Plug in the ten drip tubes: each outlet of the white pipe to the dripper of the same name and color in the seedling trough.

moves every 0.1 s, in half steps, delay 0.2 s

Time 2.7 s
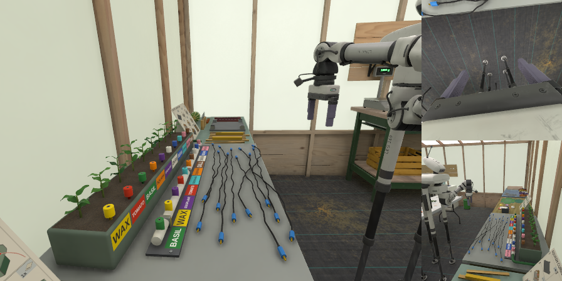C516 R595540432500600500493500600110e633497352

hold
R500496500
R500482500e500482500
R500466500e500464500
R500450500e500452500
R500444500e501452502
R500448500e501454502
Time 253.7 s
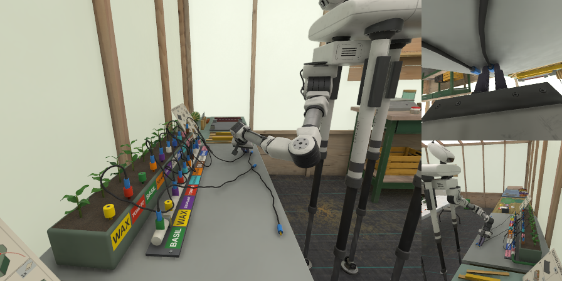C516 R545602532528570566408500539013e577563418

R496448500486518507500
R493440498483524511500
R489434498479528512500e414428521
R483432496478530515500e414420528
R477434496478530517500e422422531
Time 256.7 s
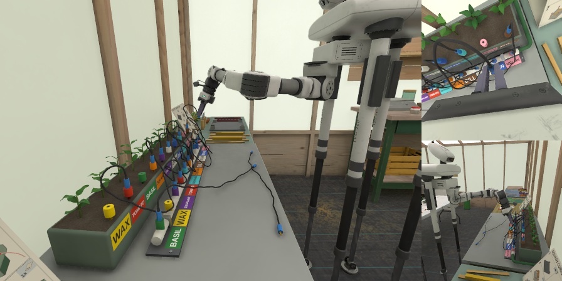C516 R478547528458590513529499596013e536507439

R438528506513530523500
R445536506515530522500
R455538504513526519500
R467536504512520515500e516542486
R482526503508514510500e512528491
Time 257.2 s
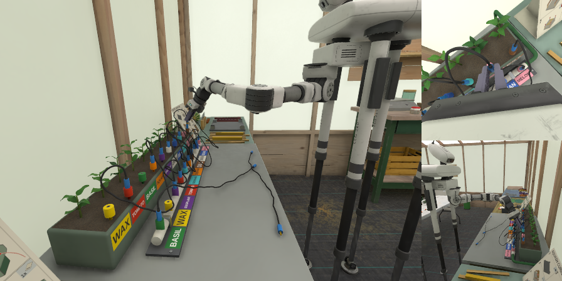C516 R461554529447577534553499585013e539520433

R492516501505510507500
R498510501
hold
hold
hold
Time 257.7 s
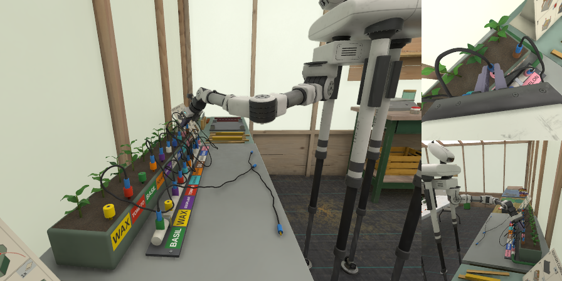C516 R456560529445570545563499578013e542527431

hold
hold
hold
hold
hold
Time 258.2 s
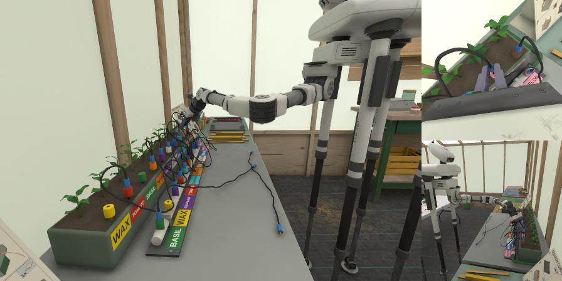C516 R456560529445570545563499578013e542527431

hold
R501510497501500502500
R503518497503498503500
R503520497
R501516497
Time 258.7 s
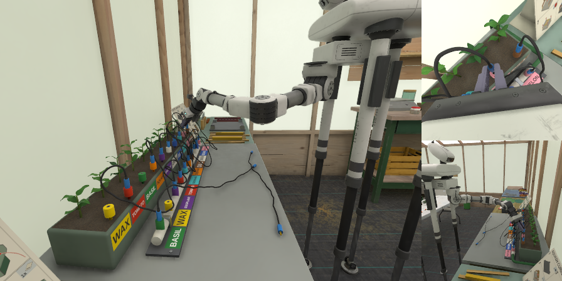C516 R457561529444569545562499578013e543529431

R500514500
R500512500
R500514500
R500518500499500498500
R501524502496500495500
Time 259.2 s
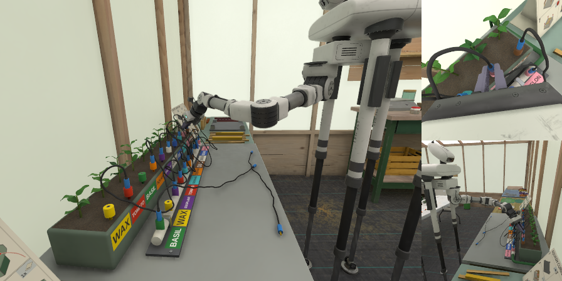C516 R457564528443568546562499578013e544531430

R501530502
R501532502496500495500
R501536502495500493500
R501540502e494498507
R501544502494502489500
